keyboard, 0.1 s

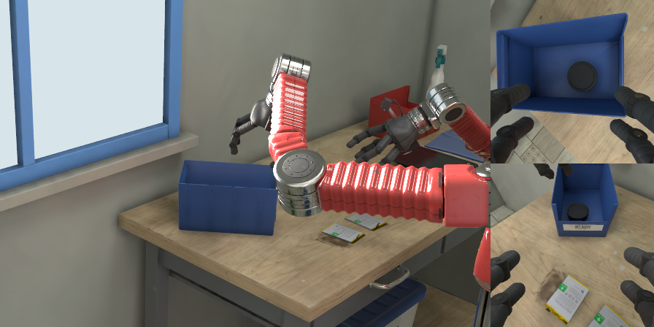R 310 698 1799, -79 62 -1, -1 0 100, 99, tips 18 -58 147, 18 58 147, -18 58 147, -18 -58 147. L 63 687 1777, -26 91 31, 95 29 -6, 80, tips 18 48 147, 18 -48 146, -18 -47 147, -18 48 146. Camera 1773, 2 37 93, 100 -6 0

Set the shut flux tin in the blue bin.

esc
